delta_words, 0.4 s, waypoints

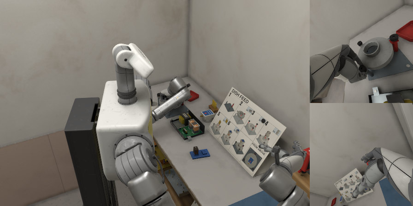R 409 729 805, -10 24 97, 99 12 7, 104, tips 9 -10 133, 25 112 135, 7 113 135, -11 113 131. L 44 1075 1594, 0 100 0, 60 0 -80, 10, tips 16 -32 134, 17 -69 135, 7 -47 77, -11 -43 69. Base. Camera 1165, -2 55 83, 100 4 0

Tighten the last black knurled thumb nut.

R right 1 tipaway 0 L up 1 cw 23 close 10t500494498i500508498m500500496r500499495 B500500500
